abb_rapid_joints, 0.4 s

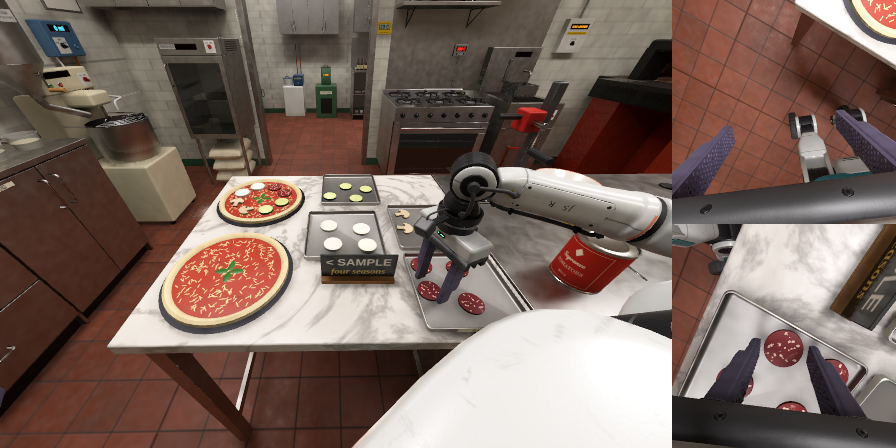R joints 118 104 -115 132 -93 96 -45, 272 -416 27, -1 0 -100, 97 -26 -1, 59. L joints 136 49 -111 114 123 -93 60, 369 213 211, 0 0 -100, 0 -100 0, 128. Torso joints 366. Base. Head -37 38. Camera 139 -52 448, 63 -48 -61, -61 -80 0
T_ROB_R: MoveAbsJ [118.1,104.0,-115.3,132.3,-93.2,96.2,-45.3], vmax, fine, tool0;
T_ROB_R: g_MoveTo 59.2;
T_ROB_L: MoveAbsJ [136.4,49.2,-110.7,113.7,122.9,-93.2,59.9], vmax, fine, tool0;
T_ROB_L: g_MoveTo 128.0;
Set_torso [365.6];
Set_base [0.0,0.0,0.0];
Set_head [-37.3,37.8];

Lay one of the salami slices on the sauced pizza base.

T_ROB_R: MoveAbsJ [117.1,104.1,-116.3,132.2,-94.5,94.5,-45.4], vmax, fine, tool0;
Set_base [-0.1,0.0,0.0];
